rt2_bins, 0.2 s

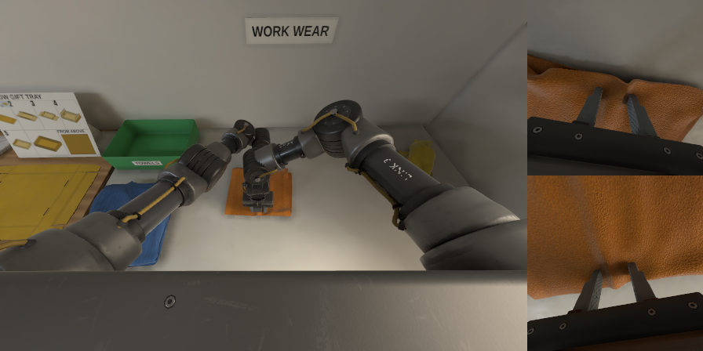R 414 20 18, 1 0 -100, -4 -100 0, 40. L 605 9 19, 1 0 -100, -5 -100 0, 39. Base. Head 0 56. Camera 119 0 704, 56 0 -83, 0 -100 0

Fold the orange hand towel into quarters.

0 128 128 128 128 128 128 164 128 128 128 128 128 128 166 128 128 128 128 128
